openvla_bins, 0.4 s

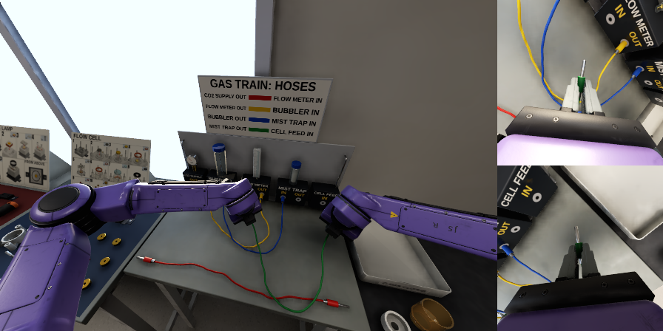R 269 207 533, 17 57 81, 68 52 -51, 12. L -2 178 579, 11 50 86, 89 -43 14, 12. Base. Camera 1425, 0 -82 -57

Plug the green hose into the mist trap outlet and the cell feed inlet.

138 112 152 133 79 103 1 206 120 140 131 179 145 0 128 128 128
